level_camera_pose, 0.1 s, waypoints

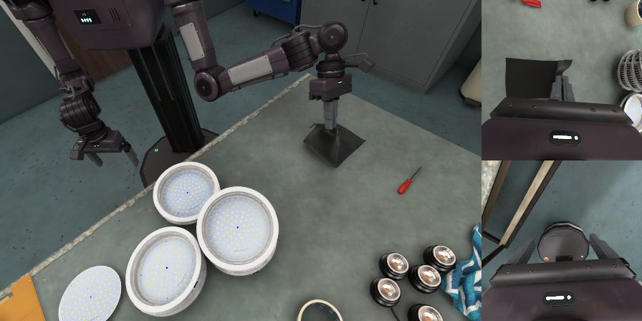R -447 628 503, 0 100 0, -100 0 5, 110. L 188 515 498, 5 88 -47, -77 -27 -58, 2. Camera 1402, -7 79 61, 100 9 0
R388657376500600500400500505110 L547629374505588453423473442002

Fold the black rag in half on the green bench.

L552631380500585448427464442005
